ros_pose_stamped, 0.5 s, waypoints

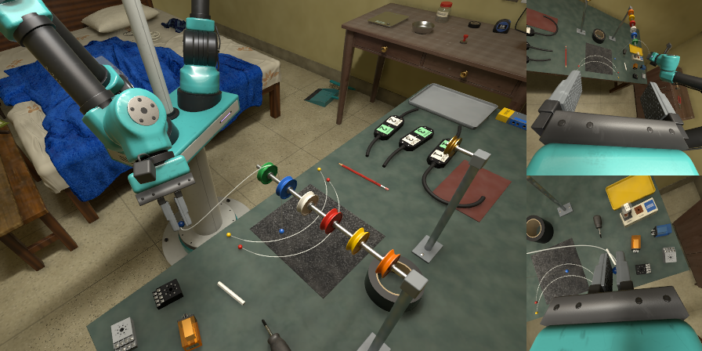R 511 -514 265, 56 -37 -74, -55 -83 0, 10. L 361 43 543, 67 -58 -46, -49 -82 31, 94. Camera 811 -725 689, -36 61 -70, 89 46 -6
right_pose: {position: {x: 0.5107, y: -0.5143, z: 0.2653}, orientation: {x: 0.892, y: -0.270, z: 0.348, w: 0.103}}
right_gripper: {position: 0.0104}
left_pose: {position: {x: 0.3608, y: 0.0428, z: 0.5428}, orientation: {x: 0.842, y: -0.150, z: 0.446, w: 0.264}}
left_gripper: {position: 0.0940}

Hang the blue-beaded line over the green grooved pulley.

right_pose: {position: {x: 0.5460, y: -0.4568, z: 0.1664}, orientation: {x: 0.858, y: -0.307, z: 0.389, w: 0.133}}
right_gripper: {position: 0.0076}
left_pose: {position: {x: 0.3609, y: 0.0427, z: 0.5427}, orientation: {x: 0.842, y: -0.150, z: 0.446, w: 0.264}}
